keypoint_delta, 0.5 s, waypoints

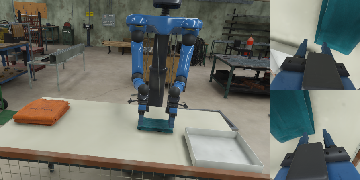R 83 668 1197, -1 98 -21, -7 -21 -98, 52. L 284 667 1180, -2 98 -21, 7 21 98, 52. Base. Camera 736, 2 35 94, 100 -6 0

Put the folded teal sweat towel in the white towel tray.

R520508619500499495501501504 L497509620501500500501500500 B500500500
